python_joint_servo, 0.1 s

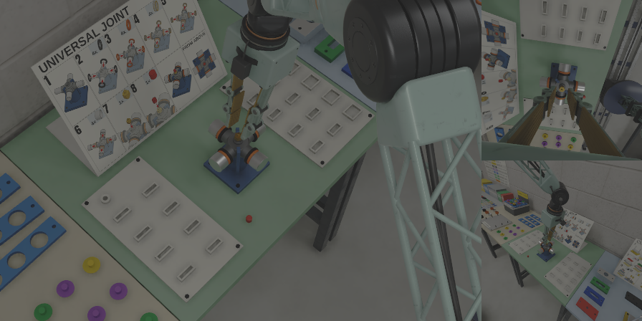R joints 29 49 84 13 54 -128, 810 -366 173, 1 21 -98, -100 0 -1, 32. Torso joints 166. Base. Camera 293 255 1359, 33 -40 -86, -74 -68 3
arm.servo_j([0.511, 0.847, 1.472, 0.229, 0.934, -2.229])
arm.gripper.move(0.032)
torso.move(0.166)
base.move(0.000, 0.000, 0.000)

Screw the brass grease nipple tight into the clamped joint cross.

arm.servo_j([0.458, 0.814, 1.536, 0.082, 0.822, -2.086])
